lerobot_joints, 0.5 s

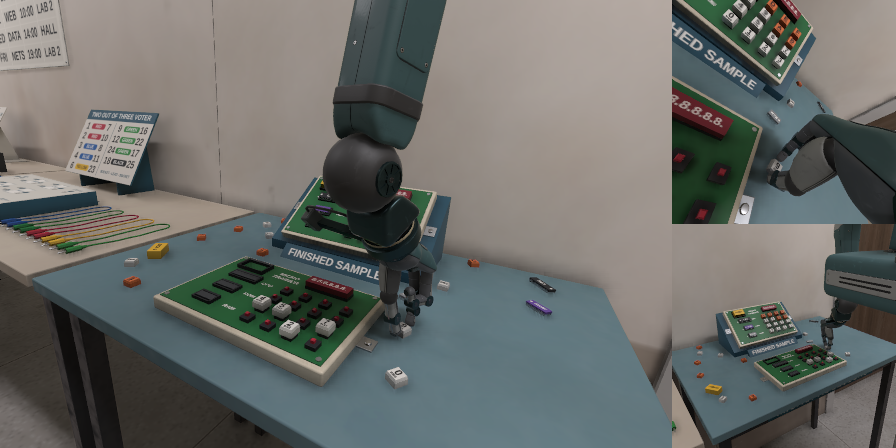R joints 20 74 117 -47 -5, 454 -129 20, -3 -5 -100, 96 -27 -1, 9, tips 15 30 125, 16 64 126, 7 44 71. Torso joints 842. Base. Camera 63 -249 272, 82 50 -29, 53 -85 5
{"j1.pos": 19.8, "j2.pos": 73.7, "j3.pos": 117.4, "j4.pos": -47.3, "j5.pos": -5.1, "grip.pos": 9, "thumb_x.pos": 15.0, "thumb_y.pos": 30.3, "thumb_z.pos": 124.6, "index_x.pos": 15.7, "index_y.pos": 64.4, "index_z.pos": 126.2, "middle_x.pos": 6.7, "middle_y.pos": 43.8, "middle_z.pos": 71.2, "t1.pos": 842.2, "forward.pos": 0.0, "left.pos": 0.0, "turn_left.pos": 0.0}

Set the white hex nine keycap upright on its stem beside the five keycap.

{"j1.pos": 19.9, "j2.pos": 74.5, "j3.pos": 116.9, "j4.pos": -48.0, "j5.pos": -4.9, "grip.pos": 14, "thumb_x.pos": 15.3, "thumb_y.pos": 27.9, "thumb_z.pos": 124.1, "index_x.pos": 15.1, "index_y.pos": 66.0, "index_z.pos": 125.2, "middle_x.pos": 5.7, "middle_y.pos": 43.7, "middle_z.pos": 74.1, "t1.pos": 842.2, "forward.pos": 0.0, "left.pos": 0.0, "turn_left.pos": 0.0}
